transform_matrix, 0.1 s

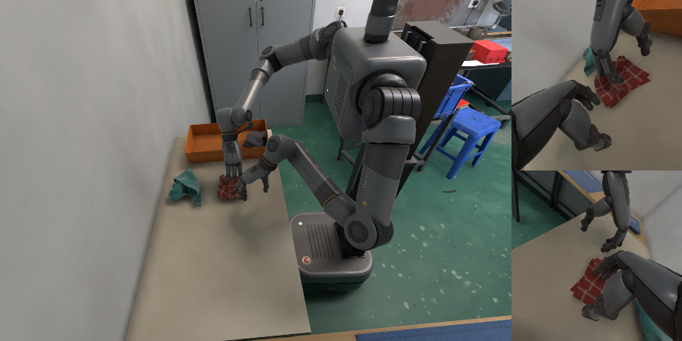R 469 -1 51, -1 -4 -100, -6 100 -4, 62, tips 17 8 124, 27 86 125, 6 86 125, -16 87 121. L 400 118 63, -8 10 -99, -100 -6 7, 62, tips 16 -8 123, 27 -86 124, 6 -86 125, -16 -86 121. Base. Camera 376 719 780, 2 -70 -71, -100 2 -4
right matrix: -0.998 -0.061 -0.006 0.469 -0.061 0.997 -0.036 -0.001 0.008 -0.036 -0.999 0.051; gripper: 0.062; thumb: 0.017 0.008 0.124; index: 0.027 0.086 0.125; middle: 0.006 0.086 0.125; ring: -0.016 0.087 0.121
left matrix: 0.055 -0.995 -0.078 0.400 -0.993 -0.063 0.098 0.118 -0.103 0.072 -0.992 0.063; gripper: 0.062; thumb: 0.016 -0.008 0.123; index: 0.027 -0.086 0.124; middle: 0.006 -0.086 0.125; ring: -0.016 -0.086 0.121
base: 0.000 0.000 0.000

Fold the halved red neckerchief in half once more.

right matrix: -0.998 -0.062 -0.004 0.469 -0.062 0.997 -0.043 0.000 0.007 -0.042 -0.999 0.043; gripper: 0.063; thumb: 0.017 0.007 0.124; index: 0.027 0.087 0.125
left matrix: 0.054 -0.996 -0.076 0.401 -0.993 -0.062 0.098 0.106 -0.102 0.070 -0.992 0.048; thumb: 0.016 -0.008 0.124
